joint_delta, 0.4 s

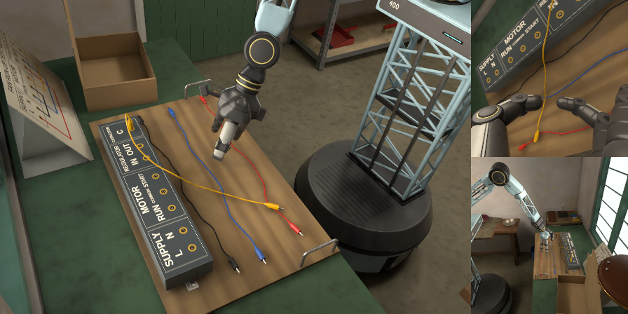R joints 10 51 14 107 42 -5 86, 811 38 110, 44 10 -89, -59 -72 -37, 23, tips 0 -24 158, 30 123 158, 0 22 160, -30 125 157. Torso joints 616. Camera 1213 661 847, -42 -57 -71, -84 53 7

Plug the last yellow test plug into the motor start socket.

R340499338455492683646499t500500500i500502499m500499500r500499501 T499
